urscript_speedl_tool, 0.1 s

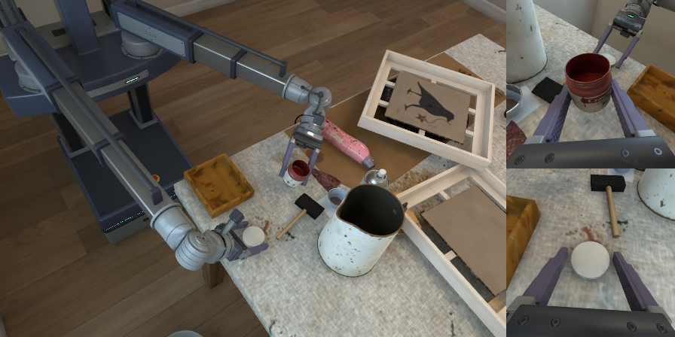R 66 857 407, 56 67 48, 65 0 -76, 70. L 172 796 557, -31 42 -85, -94 -25 22, 56. Camera 873, 6 81 59, 100 -8 0

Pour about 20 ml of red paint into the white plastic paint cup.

speedl(in_tool([0.026, -0.002, -0.044, -0.02, 0.25, -0.02]), a=5) # right
rq_move(32) # right
speedl(in_tool([0.045, -0.123, -0.003, 0.02, 0.01, -0.85]), a=5) # left
rq_move(109) # left
